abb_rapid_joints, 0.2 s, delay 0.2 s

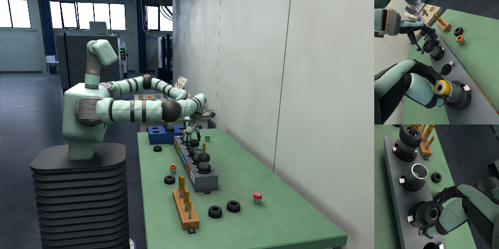R joints 94 32 -75 70 152 -138 -103, 527 -84 141, 21 15 -97, -81 -53 -26, 60, tips 13 3 105, 20 76 105, 5 76 105. L joints 96 60 -90 93 137 -51 -29, 528 107 146, 0 -1 -100, -16 99 -1, 25, tips 13 -18 104, 21 -56 106, 6 -55 105. Torso joints 222. Camera 239 -1313 576, 19 95 -26, 98 -20 1
T_ROB_R: MoveAbsJ [94.0,31.8,-74.6,70.0,152.0,-137.6,-102.5], vmax, fine, tool0;
T_ROB_R: g_MoveTo 60.0;
T_ROB_R: Set_thumb [12.9,3.1,104.7];
T_ROB_R: Set_index [20.1,75.6,105.3];
T_ROB_R: Set_middle [5.4,75.7,105.1];
T_ROB_L: MoveAbsJ [95.8,60.4,-90.1,93.4,137.3,-51.3,-29.4], vmax, fine, tool0;
T_ROB_L: g_MoveTo 24.8;
T_ROB_L: Set_thumb [12.5,-18.1,104.3];
T_ROB_L: Set_index [21.1,-55.8,105.7];
T_ROB_L: Set_middle [5.8,-55.3,105.1];
Set_torso [222.5];

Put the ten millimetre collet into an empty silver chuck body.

T_ROB_R: MoveAbsJ [94.1,31.7,-74.6,69.8,152.1,-137.7,-102.5], vmax, fine, tool0;
T_ROB_R: g_MoveTo 57.5;
T_ROB_R: Set_thumb [12.9,5.2,104.7];
T_ROB_R: Set_index [20.2,72.7,105.3];
T_ROB_R: Set_middle [5.5,72.7,105.1];
T_ROB_L: MoveAbsJ [95.7,60.4,-90.1,93.3,137.3,-51.4,-29.4], vmax, fine, tool0;
T_ROB_L: g_MoveTo 10.2;
T_ROB_L: Set_thumb [14.0,-30.0,101.9];
T_ROB_L: Set_index [19.0,-47.0,103.5];
T_ROB_L: Set_middle [5.3,-49.7,103.5];
